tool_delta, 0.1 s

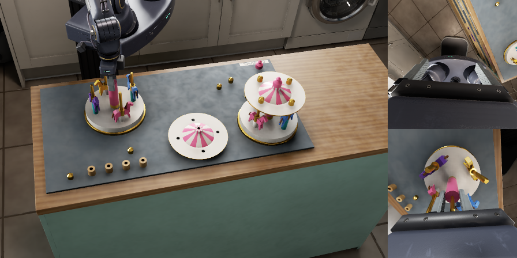R -209 1123 1131, 0 100 0, 3 0 100, 31. L 70 853 1594, 0 100 0, -43 0 -90, 110. Base. Camera 1276, 4 76 64, 100 -6 0

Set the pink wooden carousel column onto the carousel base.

R500500500500500557469 L500500500500500500500 B500500500
